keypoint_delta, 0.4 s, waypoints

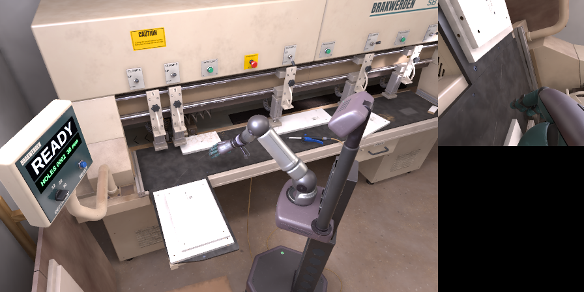R 8 1209 1370, -26 82 51, -91 -4 -41, 96, tips 15 -12 123, 21 101 126, 4 106 125, -13 107 122, -28 104 102. Base. Camera 1327, 0 64 77, 100 0 0

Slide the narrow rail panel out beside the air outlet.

R500500499500499500500499501t500500500i500503499m500500500r500500500l499500500 B599467461
